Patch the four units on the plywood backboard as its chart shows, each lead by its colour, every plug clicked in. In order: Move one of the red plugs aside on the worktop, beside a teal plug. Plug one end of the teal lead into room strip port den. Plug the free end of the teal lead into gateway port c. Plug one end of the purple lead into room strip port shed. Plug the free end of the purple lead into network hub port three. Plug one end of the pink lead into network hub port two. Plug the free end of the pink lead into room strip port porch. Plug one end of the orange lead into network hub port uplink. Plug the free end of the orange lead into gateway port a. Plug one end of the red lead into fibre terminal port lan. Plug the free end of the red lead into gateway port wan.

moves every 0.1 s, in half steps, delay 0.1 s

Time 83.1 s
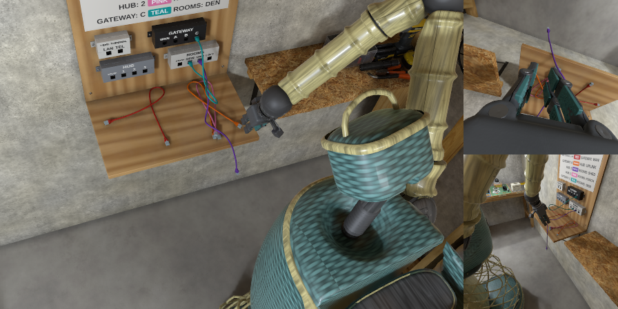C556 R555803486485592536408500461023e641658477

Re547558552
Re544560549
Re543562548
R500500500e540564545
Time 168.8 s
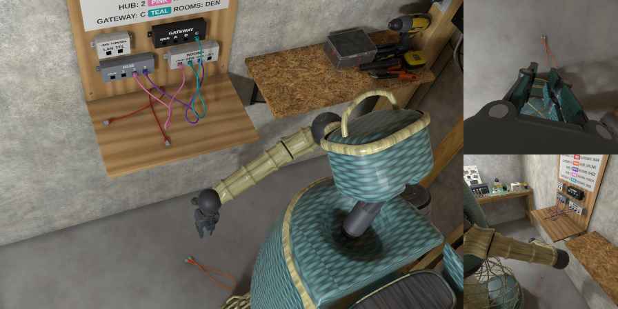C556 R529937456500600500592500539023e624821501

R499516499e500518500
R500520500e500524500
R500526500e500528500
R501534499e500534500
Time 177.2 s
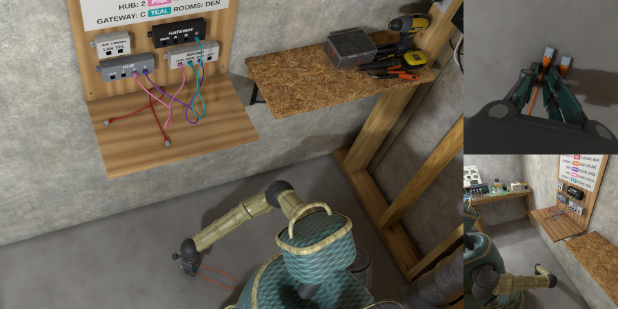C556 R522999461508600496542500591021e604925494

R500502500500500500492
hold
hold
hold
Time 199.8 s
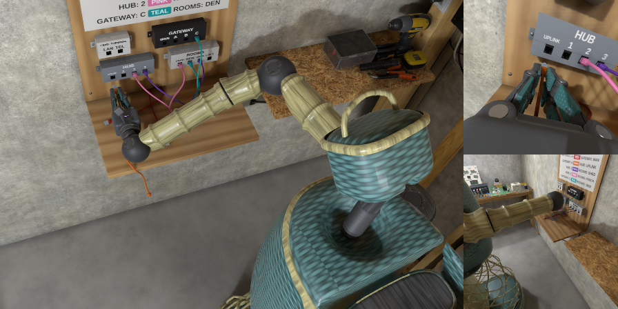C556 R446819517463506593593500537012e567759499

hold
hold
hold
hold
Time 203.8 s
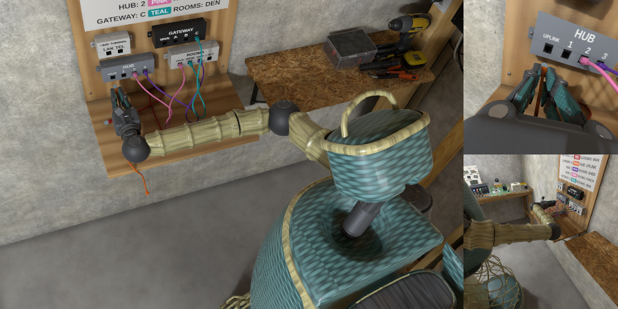C556 R446819517463506593593500537012e582805496

hold
hold
hold
R503498489510498481500
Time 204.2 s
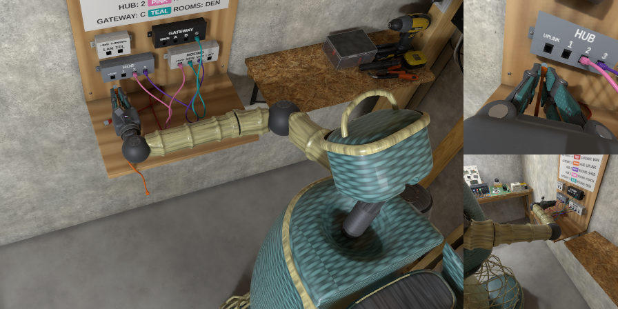C556 R446820517463506593593500537012e582805496

R508498479521496460500
R510494478530494441500
R508488482538494426500
R503484489541496420500
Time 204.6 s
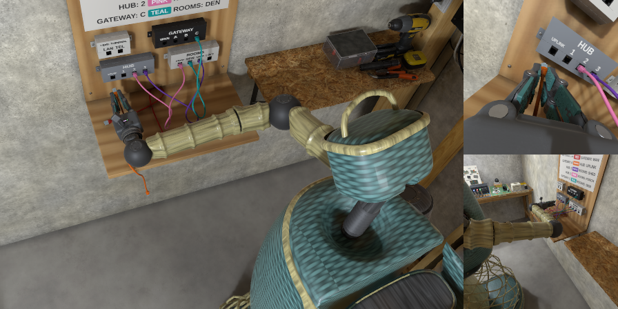C556 R447819513461503592588470538012e582797499

R502482496543498419500e479414513
R500480497544498417500
R501480499546500419500
R501480499544502420500
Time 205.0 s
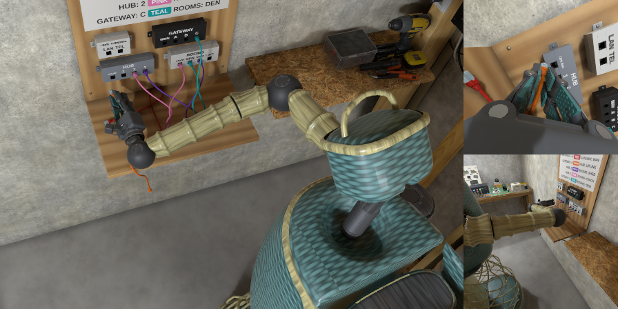C556 R448816512459498591556421523012e577778502

R500480497546502419500
R500478497547504420500
R501480499547506420500
R501480499547506420500e466414474
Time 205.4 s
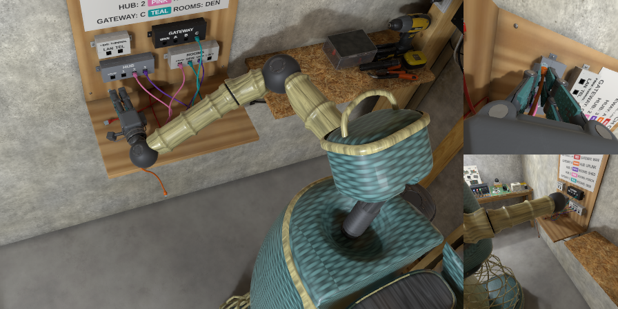C556 R448811511456491589492401486012e570757500

R500480497548508422500
R500480497550510423500
R499480499550510423500
R497484500548512425500
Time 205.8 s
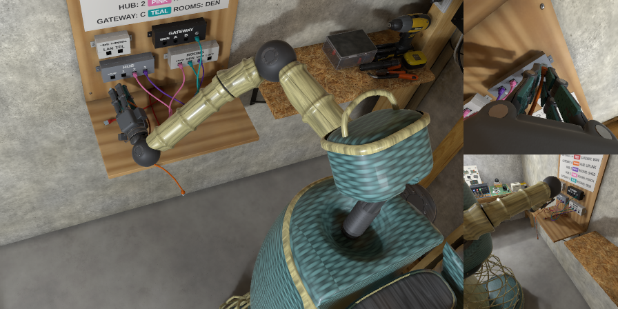C556 R449807511454485587439434456012e561738493

R497488503546514429500
R497494505537512443500e464458454
R495498507526510460500e485486481
R497500505514506480500e499502499
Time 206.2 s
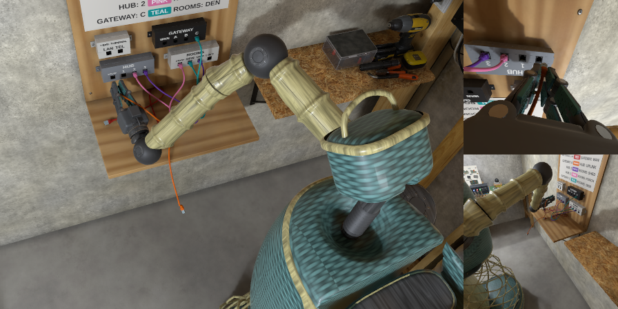C556 R448805512452480585414491449012e552724482

hold
hold
R500498497
hold
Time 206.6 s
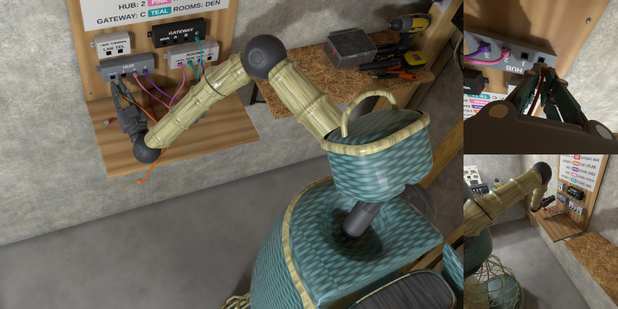C556 R448805513452479585413502451012e551725481

hold
hold
hold
hold
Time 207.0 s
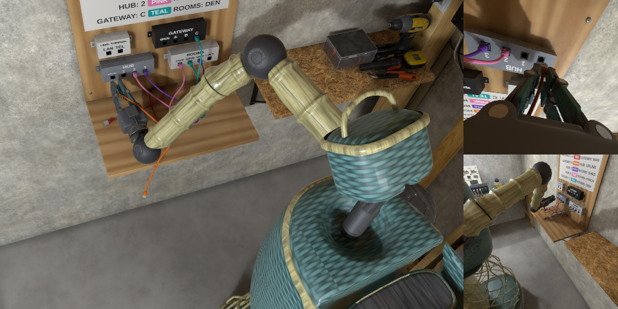C556 R448805513452479585413501451012e551725481

hold
hold
hold
hold
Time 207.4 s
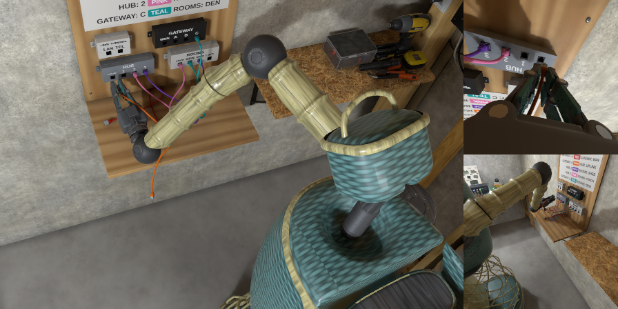C556 R448805513452479585413501451012e551725481

hold
hold
hold
hold
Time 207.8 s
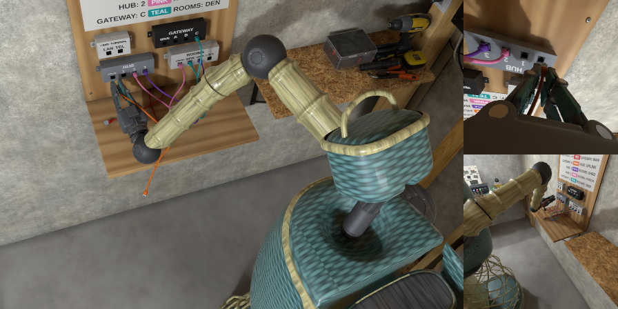C556 R448805513452479585413501451012e551725481

hold
hold
hold
hold
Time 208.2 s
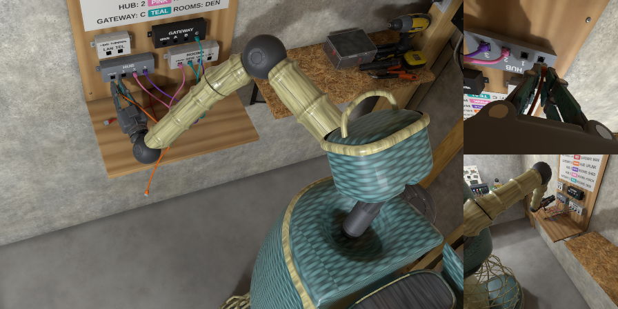C556 R448805513452479585413501451012e551725481

hold
hold
hold
hold
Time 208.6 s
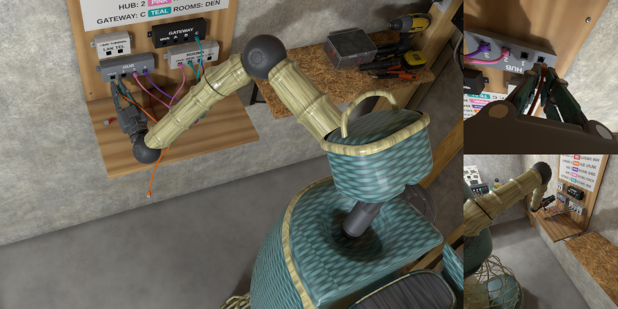C556 R448805513452479585413501451012e551725481

hold
hold
hold
hold
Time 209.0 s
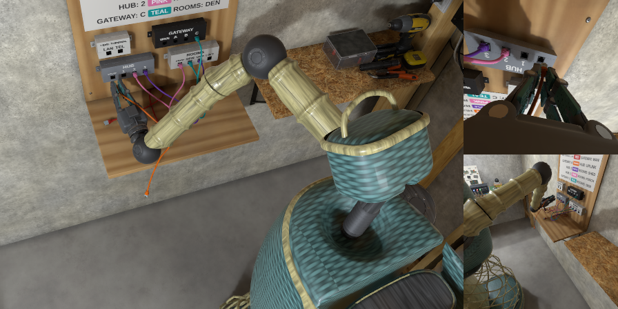C556 R448805513452479585413501451012e551725481

R498498513499500499500
R493496525
R491498526
R493500519
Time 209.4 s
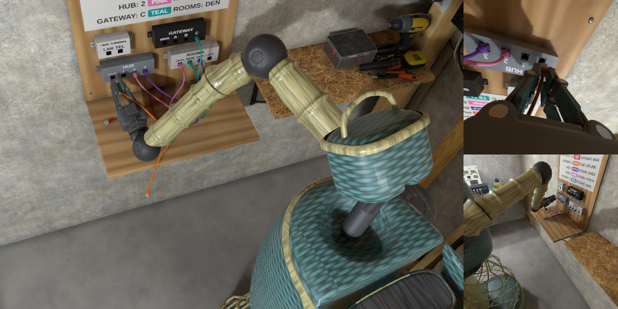C556 R447805515452480585413502451012e552724482

R494498514
R494498511
R497498505
R498496504
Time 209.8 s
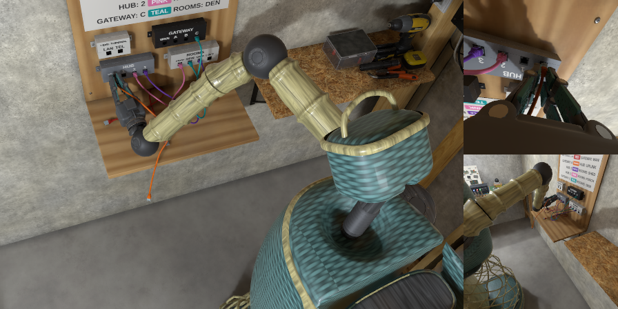C556 R446804519452480585413502451012e552725482

R498494504
R498492504500500500500
R501492504
R503494506
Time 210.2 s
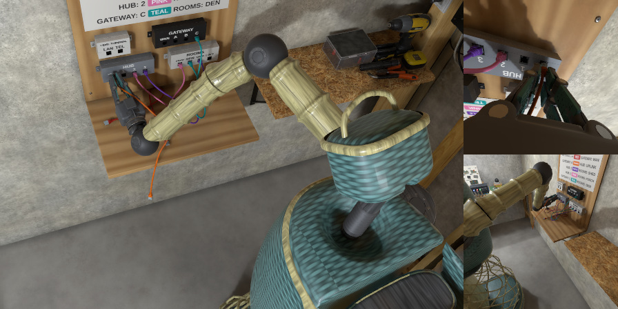C556 R446804519452481585413502451012e552724482

R505496506
R507498507
R504500507507506502500
R498502504511510506500
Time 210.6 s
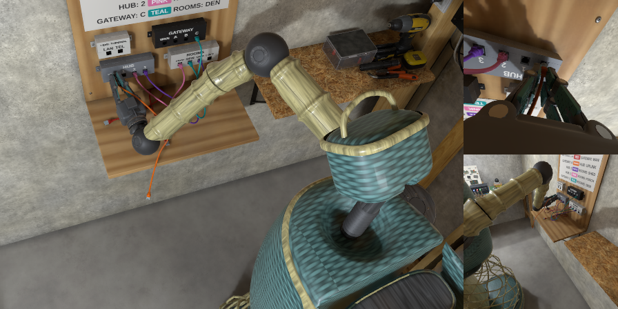C556 R446804520451481585413501451012e553724483

R496504504514514506500e481542493
R494504503512512505500e487546501
R497502503508508503500e495538507
R499502501505506503500e498532507
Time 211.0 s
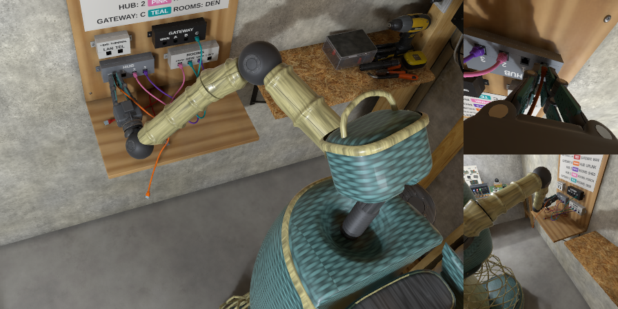C556 R445805520458473587410502457012e549732482

hold
R500500503
hold
hold
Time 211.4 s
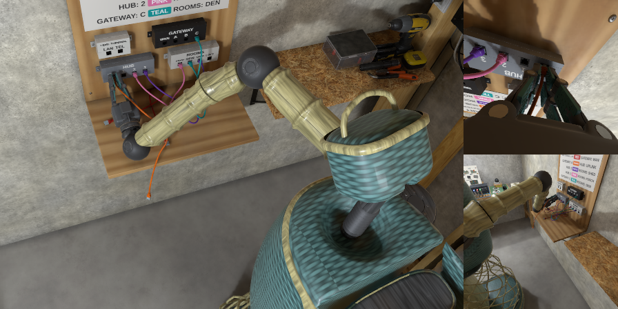C556 R445805521462469587408502460012e549735482

R501500499
R500500500503502500500
R497502505507504502500
R495504510507504502500
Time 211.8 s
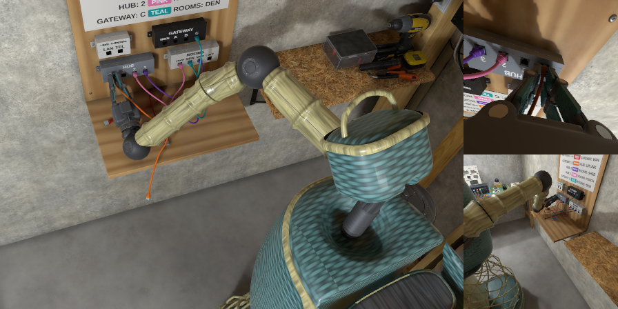C556 R445805521462468587408502461012e549736482

R497500508501502501500
R497500511497500500500
hold
R498500507
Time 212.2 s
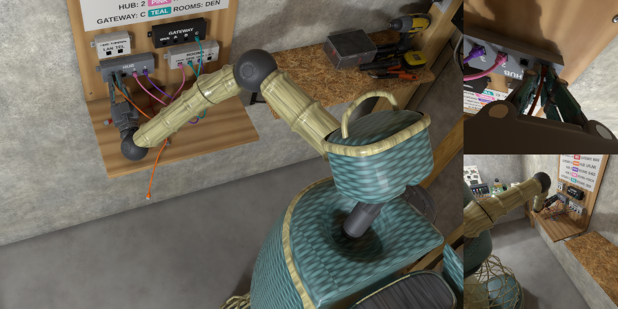C556 R444805521464466587407502462012e548738481

R501500499
R503500495
R505500493
hold
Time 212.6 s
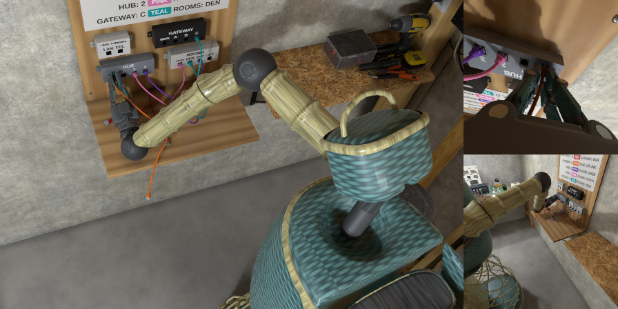C556 R444805521464466587407502462012e548737481

hold
R505500493497500500511
hold
R503500495
R500498500500500500500
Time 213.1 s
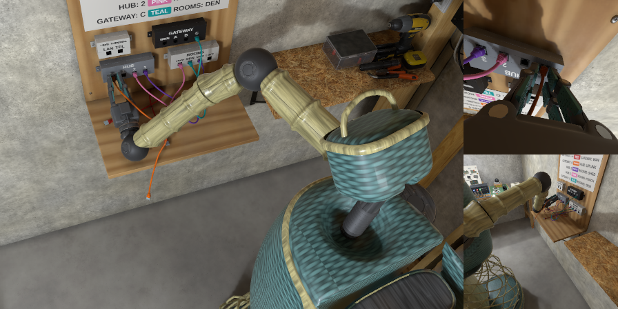C556 R445805520464467587407502462023e548737482

R500500497
R502504490497500500500
R505514485492500497500
R505530485483500493500
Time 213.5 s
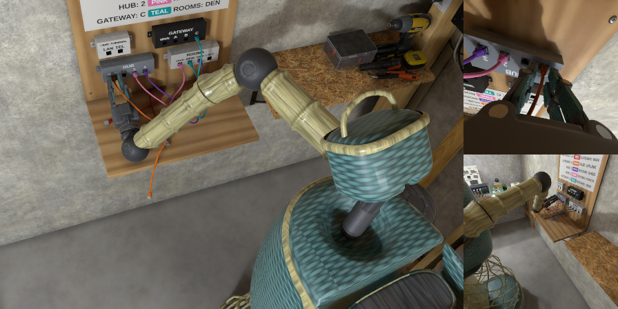C556 R445806519464468587407502462023e548737481

R501544483477500489500
R497552479471500488500
R496550471467500487500e515510516
R497538457464500484500
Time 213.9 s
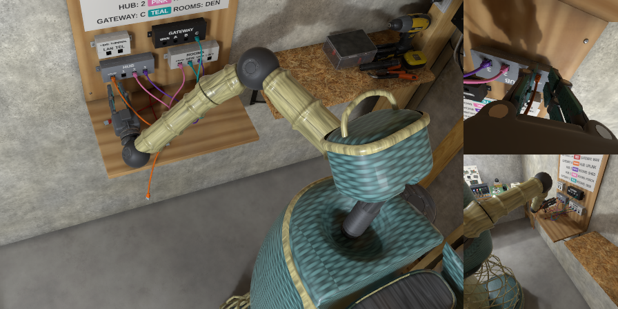C556 R445814515462485591407502462023e550738483

R503524446463500485500
R513502437463500485500
R520490444470500487500
R513490470483500493500
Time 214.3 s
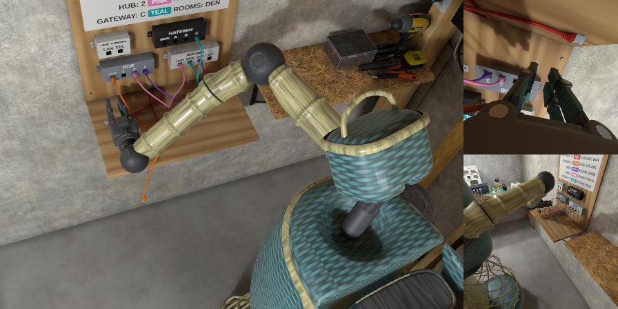C556 R446820504463514592408501462023e554735487

hold
R499500501
hold
hold
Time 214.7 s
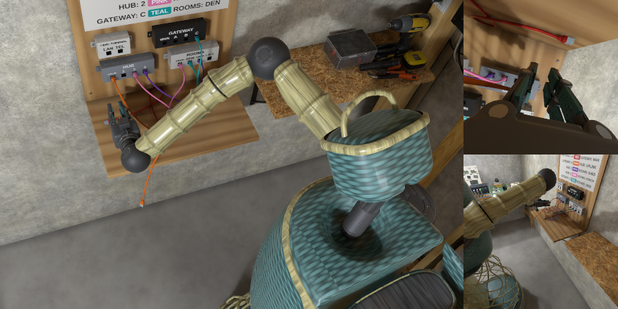C556 R448819500463522590408501462023e556732488

hold
hold
hold
hold
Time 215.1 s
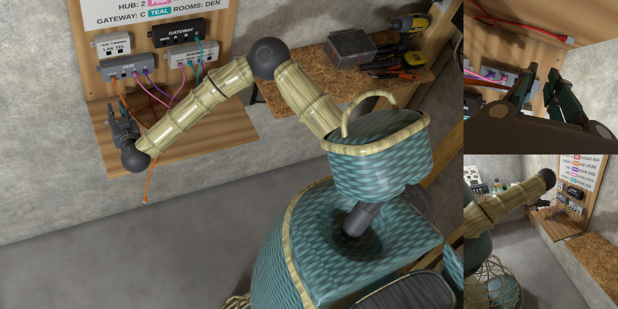C556 R448819500463522590408501462023e556732488

hold
hold
hold
hold
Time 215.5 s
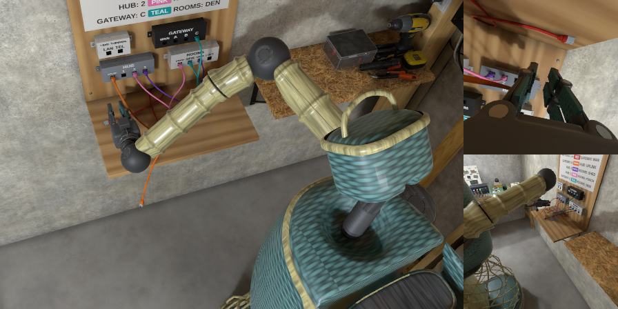C556 R448819500463522590408501462023e556732487

hold
hold
hold
hold
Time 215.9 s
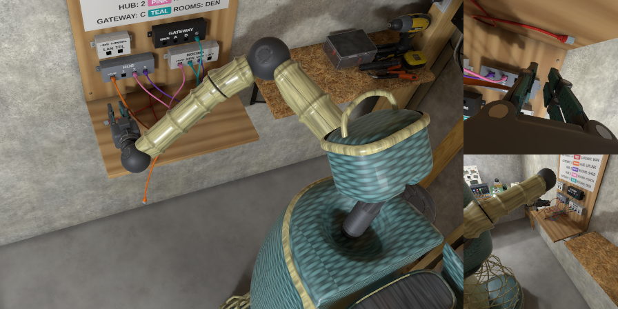C556 R448819500463522590408501462023e556732487

hold
hold
hold
hold
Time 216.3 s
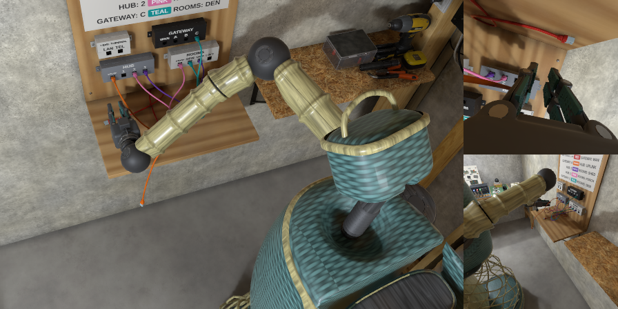C556 R448819500463522590408501462023e556732487

hold
hold
hold
hold
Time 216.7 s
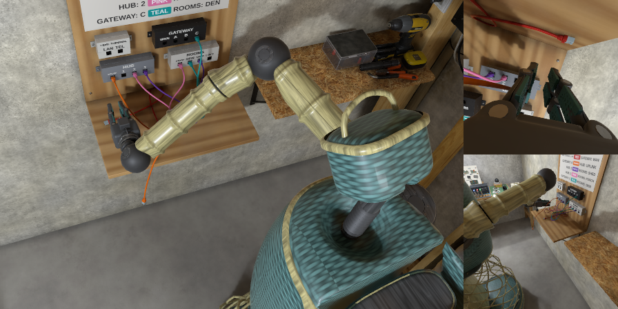C556 R448819500463522590408501462023e556732487

hold
hold
hold
R503500476499500499507
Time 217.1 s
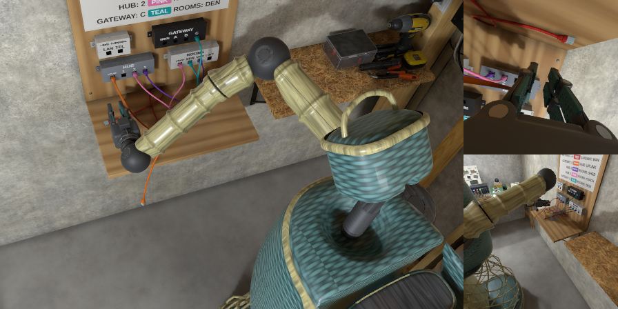C556 R448819500463522590408501462023e556732487

R506498449496500498500e491502492
R507494424495500497500e488500489
R511496410492500497500
R515500400490500495500
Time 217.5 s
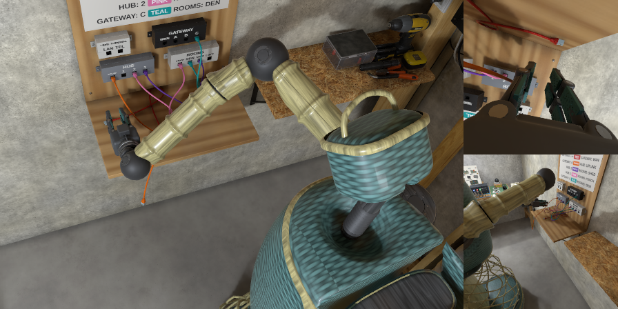C556 R449818491463525590408501462030e554732486

R521504398489500494500
R528510402486500494500e487506488
R536518406483500493500e490518495
R542524409483500493500e490520495
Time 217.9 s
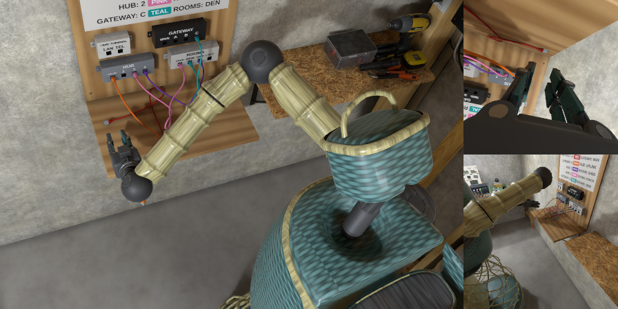C556 R453819469464534587408502461030e551731483

R545530412483500493500e489522494
R548542419482502492500e493536501
R552554432484502491500
R555570451485500492500
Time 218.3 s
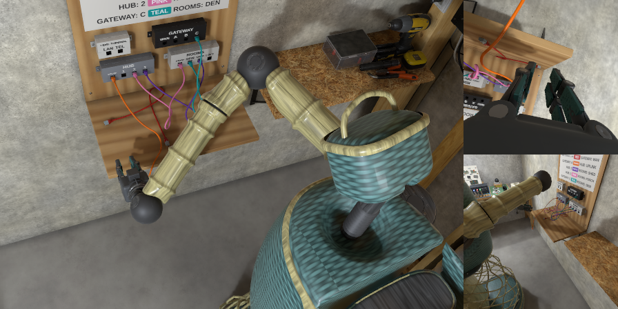C556 R463825450466547582408501461030e549737482

R556580463486500494500
R555582475488500495500e508558515
R551580479488500495500e511558515
R542568484490502495500e507550510
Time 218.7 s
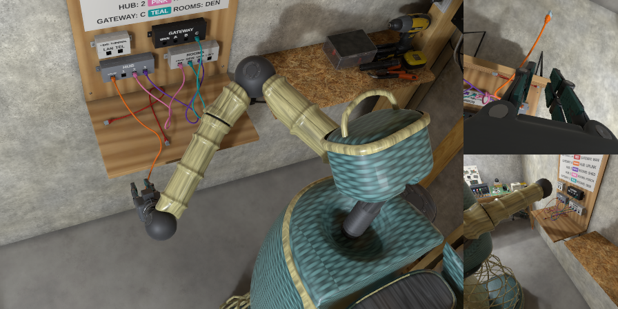C556 R475842441468556576408502461030e549748484

R529548487495500497500
R514522495497500500500
hold
hold
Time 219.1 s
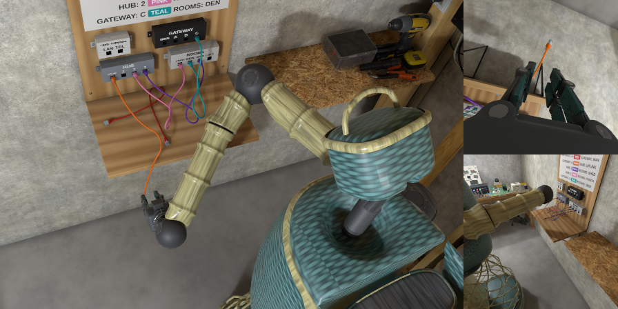C556 R481852438469560574408501461030e550755485

hold
R491512505493514498503
R481528515487530498500
R472542523487544498500
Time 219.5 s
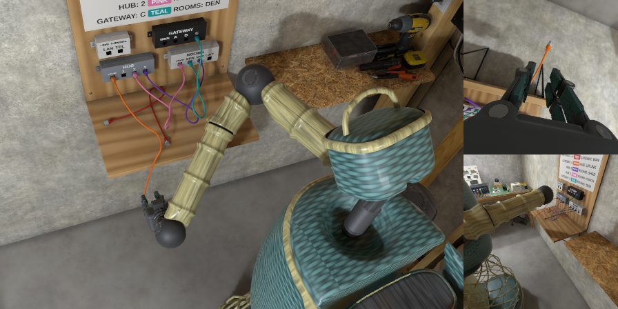C556 R481853438473562573406501465032e550757485

R467548527489554499500
R466548525492558500500e485584471
R468546524496556498500
R475540520500548497500
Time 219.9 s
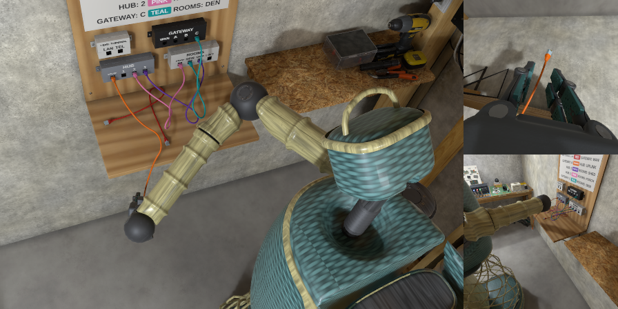C556 R474863444502569573400500503033e548773481

R479530513503534500500
R488516508503518500500
hold
hold
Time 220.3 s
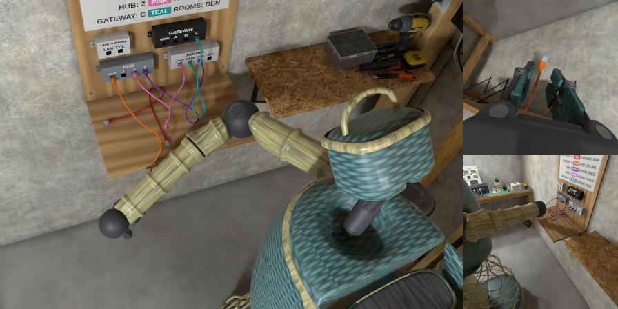C556 R469870447522568570404501529033e544783475

hold
R504508510500500500491
R507518520
R508522527
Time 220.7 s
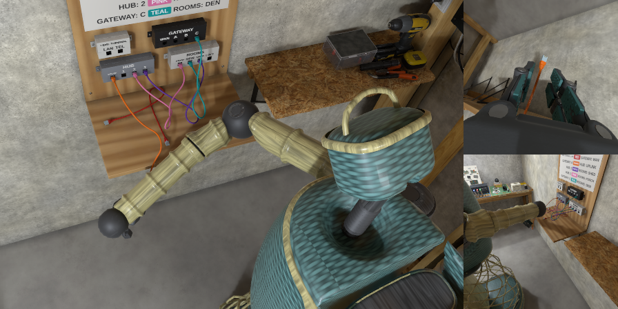C556 R469871448523568570405502530030e544783475

R510522526
R509522525e513510515
R507520523e512510513
R505510514e512508511
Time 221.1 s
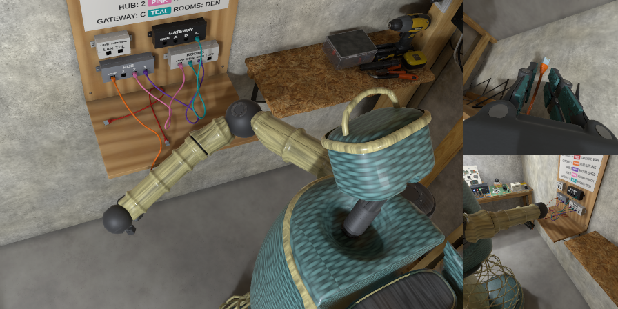C556 R471876454523568570405502530024e547785477

R501500504e505502503
hold
hold
R500500500500500500476
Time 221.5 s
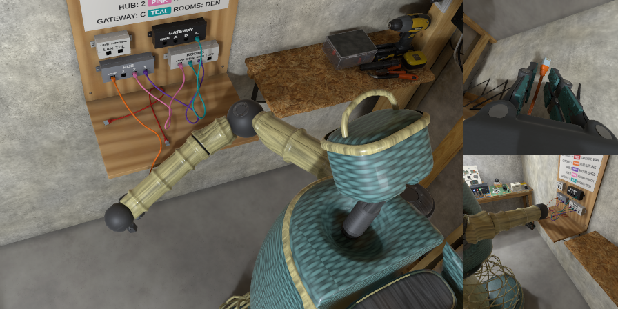C556 R472877456523568570405502530024e548786478

hold
hold
hold
hold
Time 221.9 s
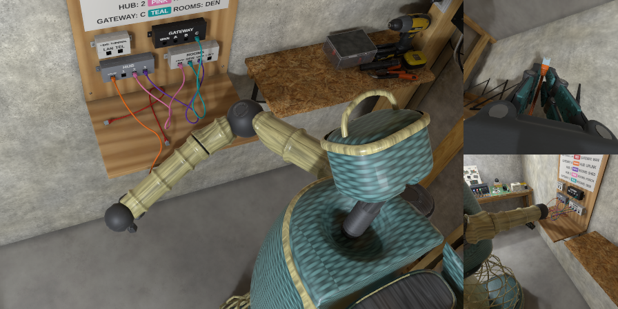C556 R472877456523568570405502530012e548786478

hold
hold
R505488490502500520500
R509472484502502541500
R515458478501502558500
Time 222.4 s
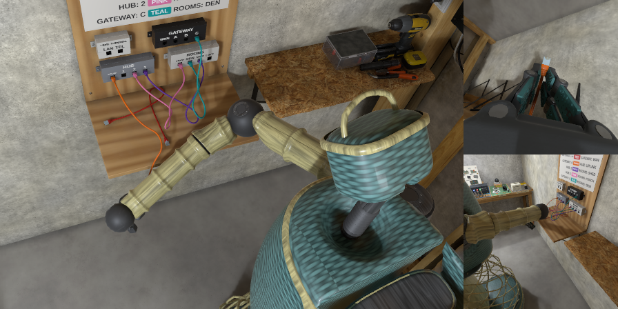C556 R472876455519569570405496530012e549785480

R519450473500504569500e558490556
R519446470499504576500e564500553
R517440471496506576500e561502547
R515432478492510575500e561510542
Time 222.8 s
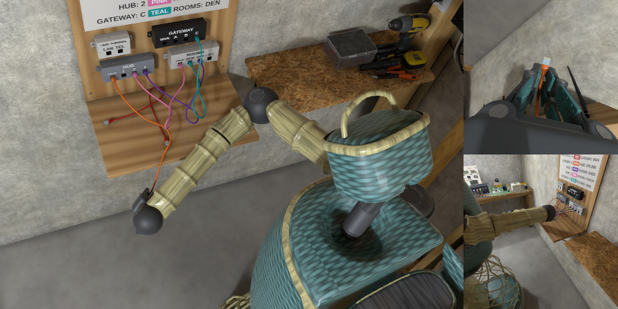C556 R476866449485570570419451532012e562783491

R515424487489514574500
R511414501486518571500
R509406513482520567500
R507400520480522561500
